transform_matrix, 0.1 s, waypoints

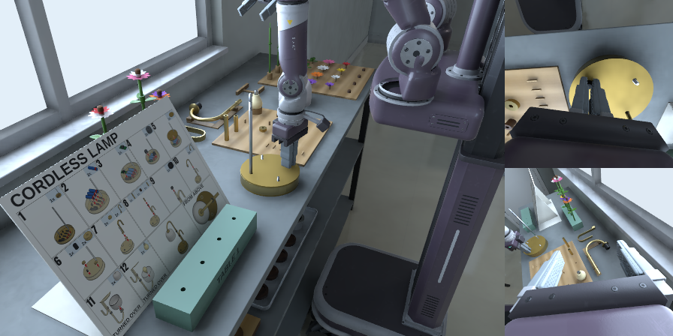R 605 -146 1123, 30 82 -49, 94 -34 -1, 94. L 307 244 845, 0 0 -100, 23 97 0, 9. Base. Camera -8 1106 1421, 37 -75 -55, -90 -44 0
right matrix: 0.172 0.940 0.296 0.605 0.454 -0.342 0.822 -0.146 0.874 -0.007 -0.486 1.123; gripper: 0.094
left matrix: -0.972 0.234 -0.002 0.307 0.234 0.972 -0.001 0.244 0.001 -0.001 -1.000 0.845; gripper: 0.009
base: 0.000 0.000 0.000

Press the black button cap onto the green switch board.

right matrix: 0.174 0.941 0.290 0.606 0.451 -0.338 0.826 -0.145 0.875 -0.013 -0.483 1.122
left matrix: -0.976 0.220 -0.007 0.306 0.220 0.976 -0.002 0.245 0.006 -0.003 -1.000 0.849; gripper: 0.000
base: 0.000 0.000 -0.001
